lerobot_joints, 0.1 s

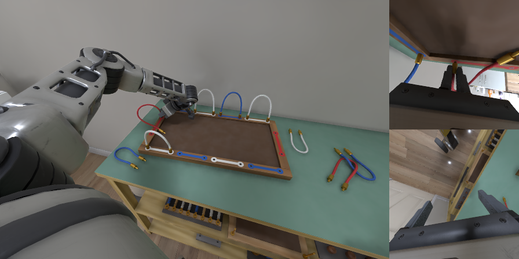R joints -3 134 6 132 -53 63 -109, 300 -291 1054, 0 0 -100, 56 83 0, 110. L joints 94 47 -126 74 -118 88 -50, 488 509 895, -8 74 -67, -99 -10 0, 11. Torso joints 418. Base. Head 35 41. Camera 108 48 1299, 61 44 -66, 58 -81 0
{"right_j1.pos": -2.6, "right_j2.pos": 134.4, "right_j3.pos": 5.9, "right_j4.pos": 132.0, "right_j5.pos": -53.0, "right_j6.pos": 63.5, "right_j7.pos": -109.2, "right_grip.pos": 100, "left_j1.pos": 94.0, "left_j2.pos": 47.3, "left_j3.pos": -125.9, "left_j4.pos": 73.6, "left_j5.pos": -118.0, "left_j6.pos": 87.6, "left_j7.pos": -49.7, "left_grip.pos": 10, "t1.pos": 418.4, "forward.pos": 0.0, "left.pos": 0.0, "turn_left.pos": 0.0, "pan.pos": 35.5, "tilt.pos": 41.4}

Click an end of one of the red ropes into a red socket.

{"right_j1.pos": -2.9, "right_j2.pos": 134.6, "right_j3.pos": 6.2, "right_j4.pos": 131.8, "right_j5.pos": -52.8, "right_j6.pos": 63.5, "right_j7.pos": -109.1, "right_grip.pos": 100, "left_j1.pos": 93.2, "left_j2.pos": 47.4, "left_j3.pos": -125.7, "left_j4.pos": 72.9, "left_j5.pos": -117.3, "left_j6.pos": 86.5, "left_j7.pos": -50.3, "left_grip.pos": 0, "t1.pos": 417.8, "forward.pos": 0.0, "left.pos": 0.0, "turn_left.pos": 0.0, "pan.pos": 35.4, "tilt.pos": 41.4}
